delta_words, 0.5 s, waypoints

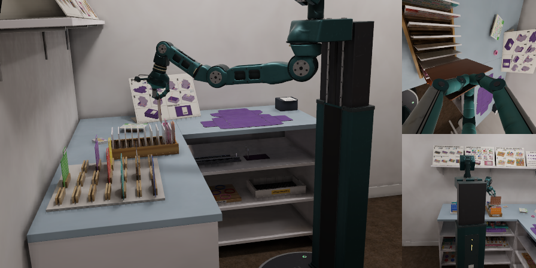R -211 332 1954, -12 77 63, 37 -55 75, 0, tips 0 -6 152, 6 3 152, -8 5 152. Base. Camera 603, -1 26 97, 100 4 0

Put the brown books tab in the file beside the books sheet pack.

R left 1 down 90 away 1 tipnear 1 cw 1 open 17t500520487i478487483m523487483 B500500500
